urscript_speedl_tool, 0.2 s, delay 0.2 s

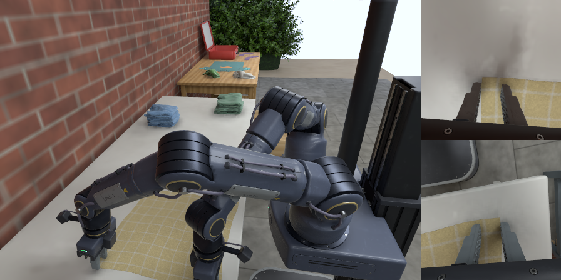R -11 643 443, 5 100 -1, -27 0 -96, 26. L -328 638 525, -17 98 4, 20 0 98, 26. Base. Camera 1457, -1 46 89, 100 3 0

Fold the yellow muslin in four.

speedl(in_tool([0.000, 0.000, 0.000, 0.00, 0.00, 0.00]), a=5) # right
rq_move(195) # right
speedl(in_tool([0.002, 0.000, 0.003, 0.00, 0.00, 0.00]), a=5) # left
rq_move(194) # left
set_base([0.000, 0.000, 0.00])
